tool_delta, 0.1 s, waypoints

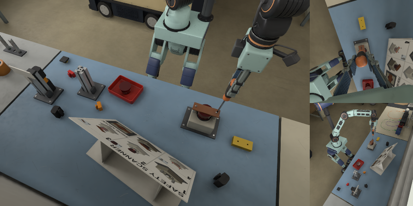R 253 475 363, 0 100 0, -34 0 -94, 32. Base. Camera 1573, 0 84 53, 100 0 0

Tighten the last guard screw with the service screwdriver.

R499503496500500533469 B500500500
